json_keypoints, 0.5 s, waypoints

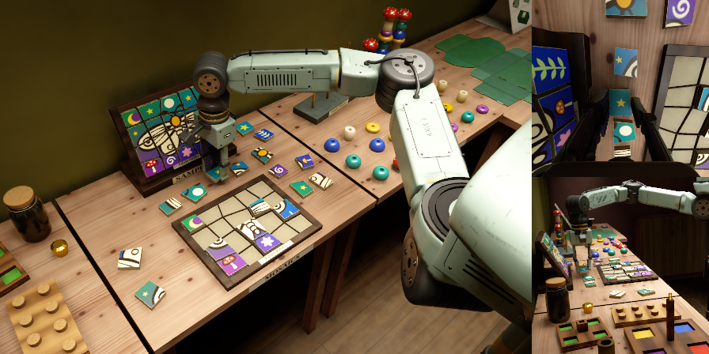R 767 -16 727, 0 0 -100, -100 1 0, 33. Base. Camera 151 433 1418, 52 -51 -69, -68 -73 3
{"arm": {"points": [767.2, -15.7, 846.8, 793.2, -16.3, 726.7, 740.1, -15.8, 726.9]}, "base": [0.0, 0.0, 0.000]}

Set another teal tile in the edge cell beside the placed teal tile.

{"arm": {"points": [719.3, -17.7, 872.2, 736.4, -1.8, 752.1, 701.4, -33.7, 752.3]}, "base": [0.0, 0.1, 0.000]}
